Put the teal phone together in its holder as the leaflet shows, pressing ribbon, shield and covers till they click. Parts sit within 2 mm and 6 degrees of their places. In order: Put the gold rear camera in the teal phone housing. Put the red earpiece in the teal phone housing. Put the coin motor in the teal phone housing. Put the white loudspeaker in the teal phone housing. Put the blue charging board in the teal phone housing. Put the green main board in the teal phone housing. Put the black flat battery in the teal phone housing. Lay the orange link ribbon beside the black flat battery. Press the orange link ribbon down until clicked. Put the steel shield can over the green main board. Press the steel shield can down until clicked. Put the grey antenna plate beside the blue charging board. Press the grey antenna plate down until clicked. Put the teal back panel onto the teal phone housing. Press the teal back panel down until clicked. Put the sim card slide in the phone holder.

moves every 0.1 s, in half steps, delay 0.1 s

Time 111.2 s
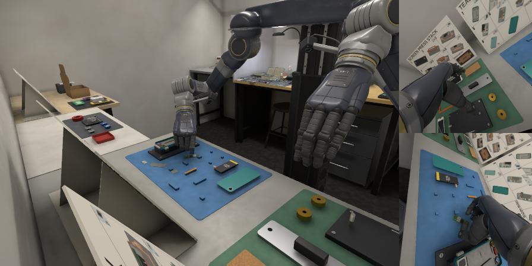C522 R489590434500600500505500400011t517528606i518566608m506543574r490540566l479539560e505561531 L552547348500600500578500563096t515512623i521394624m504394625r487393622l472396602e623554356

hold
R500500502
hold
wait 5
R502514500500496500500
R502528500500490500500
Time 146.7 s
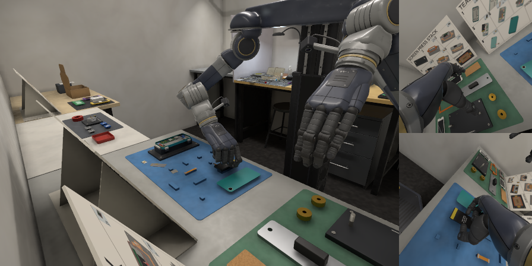C522 R516591410500600500563500422016t517525607i518567609m506544569r490540561l479540555e488556502 L552547348500600500578500563096t515512623i521394624m504394625r487393622l472396602e623554356

hold
Rm500500497l500501498
hold
Ri500495498m500501498r500501499l500501499
R497488507e492490503
R488466514e487482508
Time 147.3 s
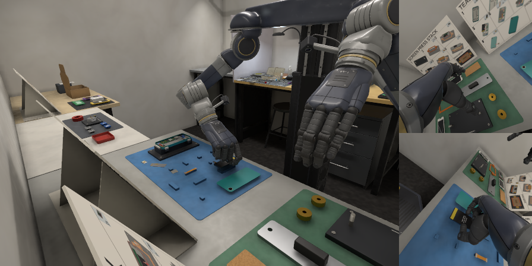C522 R516589410500600500563500422016t517525607i518567608m506544565r490541558l478540553e487556502 L552547348500600500578500563096t515512623i521394624m504394625r487393622l472396602e623554356

R470460527e489482522
R448472546500502498500e496486543
R432484561
R425492566502500498500
R423498568
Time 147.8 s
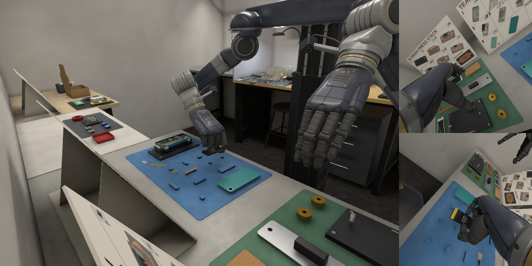C522 R505582419501600500562499422016t517525607i517567608m506545564r490542558l478541552e486552511 L552547348500600500578500563096t515512623i521394624m504394625r487393622l472396602e623554356

R423500568502500498500
R423500566e508486543
R423500566502502500500e504480538
R428500563502502500500
R437502556
